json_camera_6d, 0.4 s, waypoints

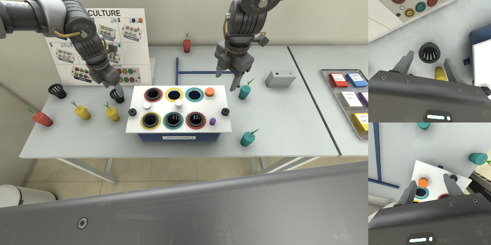R 145 -146 567, 0 49 87, 55 73 -41, 66. L -288 -136 669, 0 49 87, 82 50 -28, 75. Base. Camera 1445, 0 -49 -87
{"right": {"position": [0.145, -0.146, 0.567], "rotation": [0.838, -0.475, 0.270, 0.546, 0.730, -0.411], "gripper": 0.066}, "left": {"position": [-0.288, -0.136, 0.669], "rotation": [0.570, -0.716, 0.403, 0.821, 0.496, -0.281], "gripper": 0.075}, "base": [0.000, 0.000, 0.000]}

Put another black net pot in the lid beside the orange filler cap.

{"right": {"position": [0.145, -0.145, 0.568], "rotation": [0.845, -0.467, 0.261, 0.535, 0.735, -0.417], "gripper": 0.066}, "left": {"position": [-0.286, -0.128, 0.688], "rotation": [0.576, -0.713, 0.400, 0.818, 0.504, -0.278], "gripper": 0.075}, "base": [0.000, 0.000, 0.001]}
